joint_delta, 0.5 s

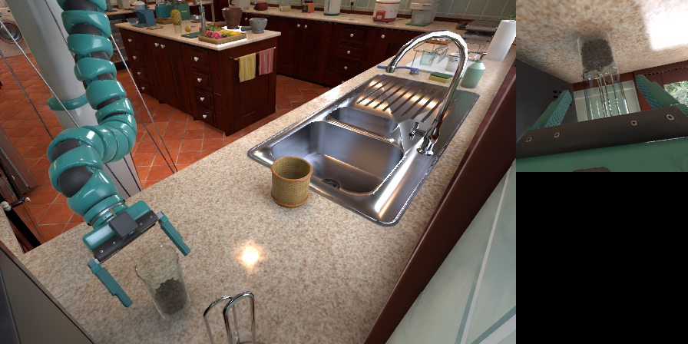R joints 90 10 -12 23 15 -27 -42, 392 -814 977, 63 -53 -57, 64 77 0, 110. Torso joints 767. Camera 562 -1084 1397, 3 79 -61, 100 -5 -1

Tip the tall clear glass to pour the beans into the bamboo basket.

R495507502482500520499500
